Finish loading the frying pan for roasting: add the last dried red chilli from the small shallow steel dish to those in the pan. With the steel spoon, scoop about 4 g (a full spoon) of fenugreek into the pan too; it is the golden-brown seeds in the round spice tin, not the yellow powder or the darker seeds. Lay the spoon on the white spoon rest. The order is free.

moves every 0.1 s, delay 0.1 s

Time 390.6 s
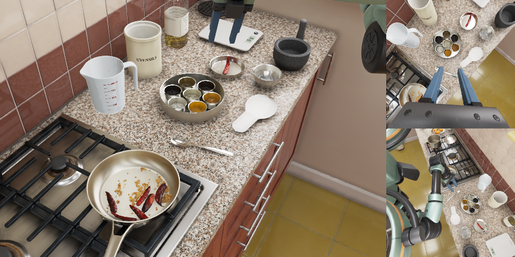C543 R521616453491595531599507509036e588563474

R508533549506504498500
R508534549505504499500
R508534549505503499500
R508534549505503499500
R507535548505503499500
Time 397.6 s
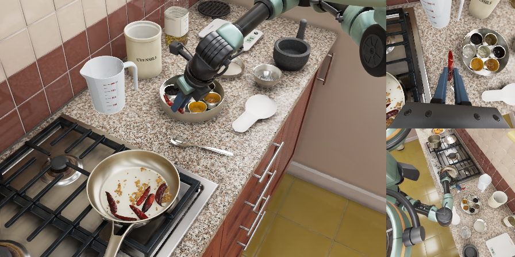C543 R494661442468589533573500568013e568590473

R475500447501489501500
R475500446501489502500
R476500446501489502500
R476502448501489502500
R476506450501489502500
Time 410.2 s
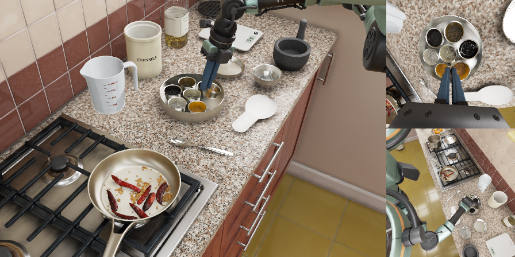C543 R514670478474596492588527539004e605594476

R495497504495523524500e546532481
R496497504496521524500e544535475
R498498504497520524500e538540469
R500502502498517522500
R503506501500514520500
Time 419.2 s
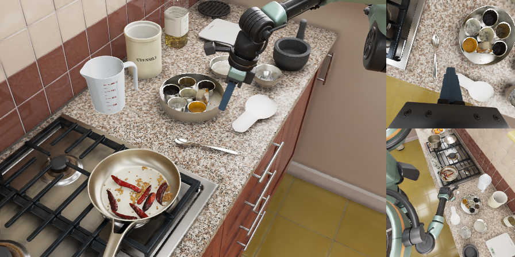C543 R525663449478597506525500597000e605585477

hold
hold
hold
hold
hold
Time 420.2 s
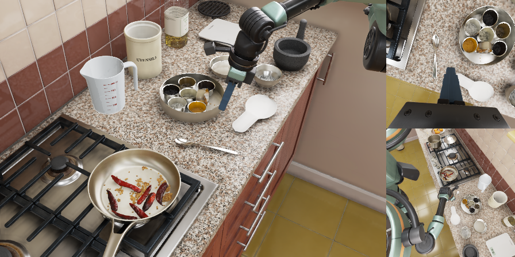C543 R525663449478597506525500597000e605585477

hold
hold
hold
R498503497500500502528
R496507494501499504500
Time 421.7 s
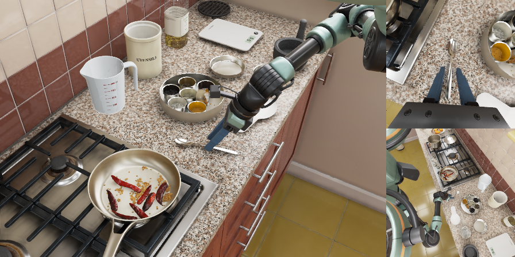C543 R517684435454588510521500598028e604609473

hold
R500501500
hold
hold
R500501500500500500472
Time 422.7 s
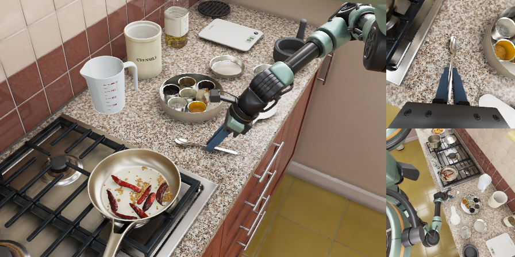C543 R517686435454588510521500598008e605610473

hold
hold
R500495500
R499488500500500499500
R499475501499500497500
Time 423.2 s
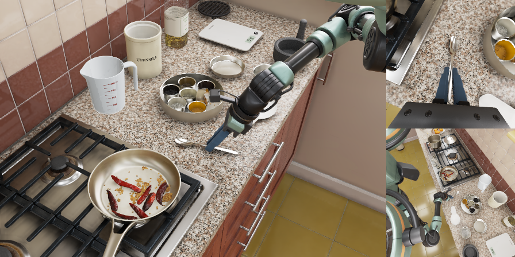C543 R517685435454588510521500598008e605610473

R502465503499500495500
R510463513498500491500
R518465524497501488500
R523471533497501485500
R526479538497501484500
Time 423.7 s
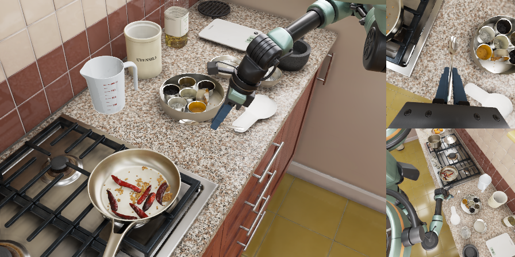C543 R521668441466594507521500598008e605593476

R526484539496502484500
R525487539496502484500
R525492539496501484500
R523498538496501484500
R517504534497501484500
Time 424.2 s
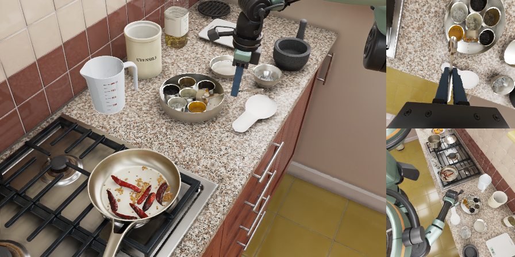C543 R535659462495600500524501597008e610578475

R509508529497501485500
R498514519498500488500
R489519509499500491500
R488519504500500495500
R490517502
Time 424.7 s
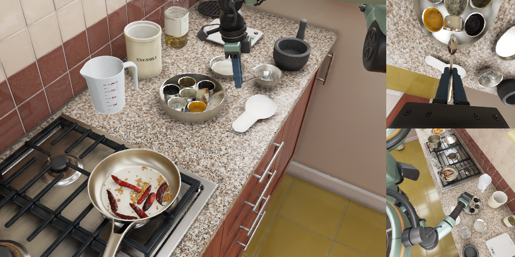C543 R538665475521598494525500597008e596580477

R491514502501500503500
R491511502501500506500
R492508502502500507500
R493505502502500507500
R494504502502500507500
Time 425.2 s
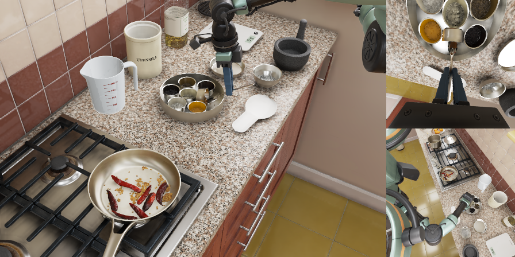C543 R533672477515599496525500597008e594585477

R495504501502500508500
R499503500503500512500
R502501499504500516500
R505500499504500516500
R505500499503500516500
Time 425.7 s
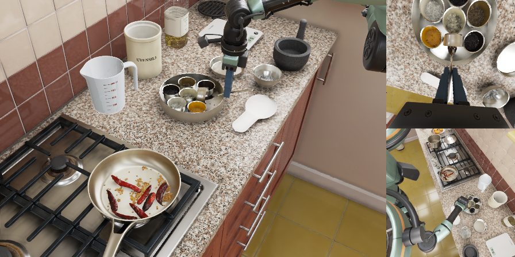C543 R531674477495600502525499597008e606586477

R509500498502500513500
R513501496502500509500
R516501496502500508500
R517499496502500510500
R514495496503500512500
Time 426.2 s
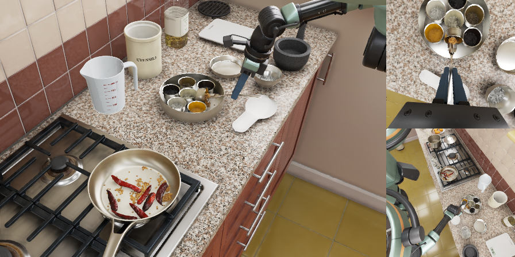C543 R537674475472596507525500597008e626588470

R509493497504500513500
R504493499503500510500
R501494500501500507500
R500497500
hold
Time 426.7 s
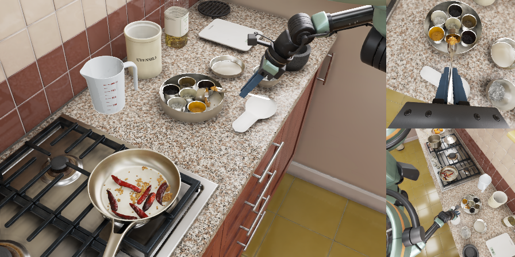C543 R541671474454588512525500597008e642591460

hold
R500500500
hold
R499499498501499500500
R498498496501497501500
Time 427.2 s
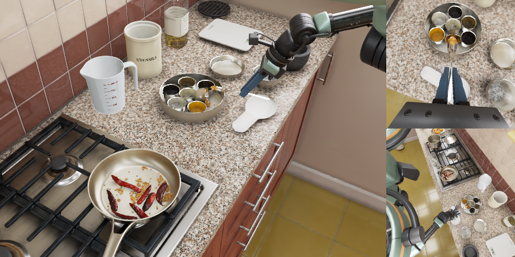C543 R541671474453588512525500597008e643591460

R494496491500494501500
R491494486500490501500
R486492480500486502500
R482491475500483503500
R479491472500481502500
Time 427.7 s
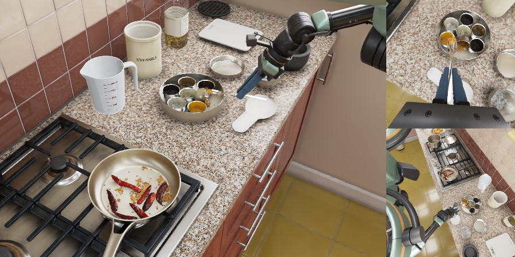C543 R537668468450586505510500600008e641589461

R478493471500479501500
R475495470500478501500
R473497469500479500500
R471499468501479499500
R470500467501478498500
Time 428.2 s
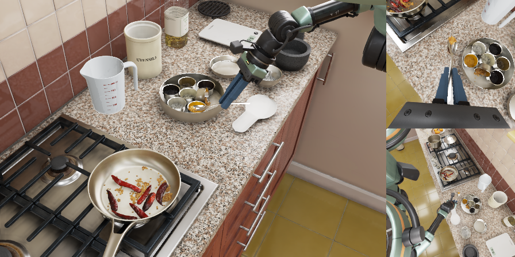C543 R524665452450586485471500596008e627586470

R469499467501478498500
R468499466501478499500
R466499465501478499500
R465499465501479499500
R466498466504480499500
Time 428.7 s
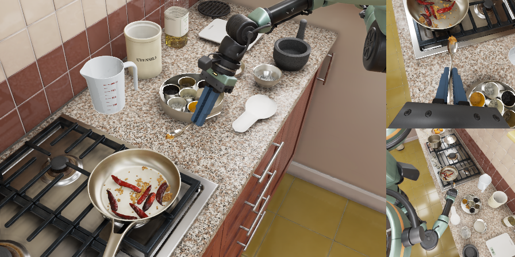C543 R506665433464588468434499575008e598588477

R469495469511481499500
R475492476520483500500
R482489482528486501500
R486487484532489502500
R487486482533490503500
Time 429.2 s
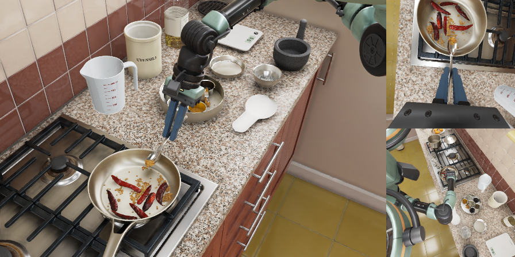C543 R491661418475596485412484546008e565579471

R488486482532488504500
R489488485530485505500
R490489487528483507500
R492490489526480508500e475500469
R494491490526479508500e479508475
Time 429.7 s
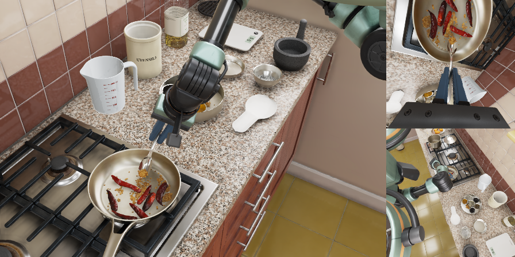C543 R484654409463587534409460505008e538564448

R495492489526479508500
R496493488524480508500
R498495489521483507500
R499497491515487505500
R500499494510492502500
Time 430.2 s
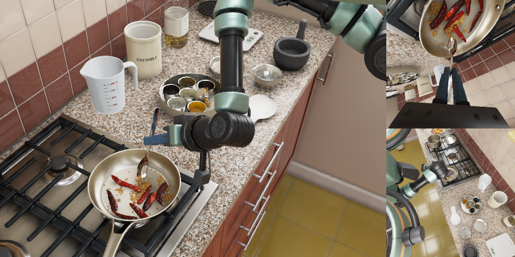C543 R482650403436559549424457451008e528566431

R500500497505496501500
hold
R501500500500500500500
hold
hold
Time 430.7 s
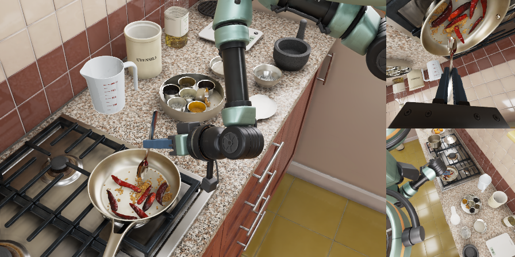C543 R482650402430553549429461441008e526567427

hold
hold
hold
hold
hold
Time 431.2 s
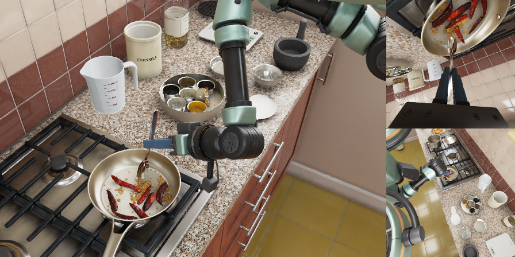C543 R482650402430553549429461442008e526567427

hold
hold
hold
hold
hold
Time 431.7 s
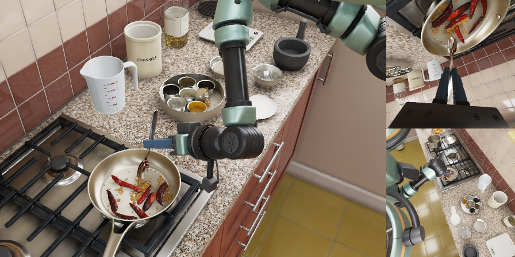C543 R482650402430553549429461442008e526567427

hold
hold
hold
hold
hold
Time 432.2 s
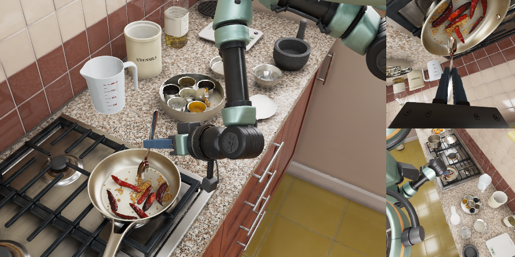C543 R482650402430553549429461442008e526567427

hold
hold
hold
hold
hold
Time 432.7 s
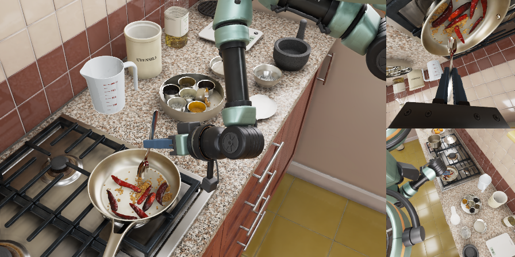C543 R482650402430553549429461442008e526567427

hold
hold
hold
hold
R501499502499503500500
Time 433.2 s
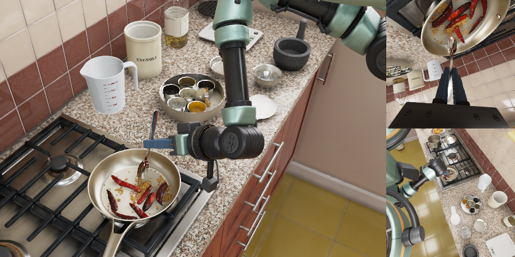C543 R482650402430553549429461442008e526567427

R504497505497507500500
R507495508493513501500
R511493510490519502500
R515491513487526502500
R518490515484531502500
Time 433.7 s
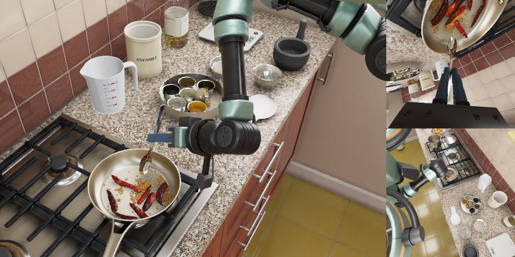C543 R485648405440557556420454460008e527567430

R522492518482534502500
R526495521482534502500
R530500528482534502500e521495531
R533506533482535502500e529492537
R533507533482535503500
